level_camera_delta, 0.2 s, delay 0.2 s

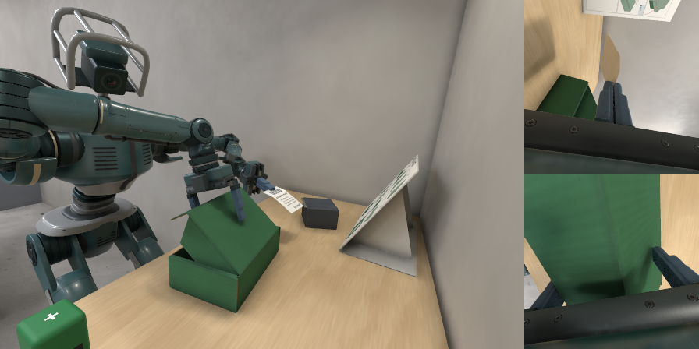R -88 237 542, 30 95 -12, 87 -33 -36, 109. L 40 217 746, 61 17 -77, 11 -99 -13, 0. Base. Camera 360, 1 22 97, 100 -6 0

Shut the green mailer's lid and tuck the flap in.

R491485504506500518500 L500500500500500500501 B500500500
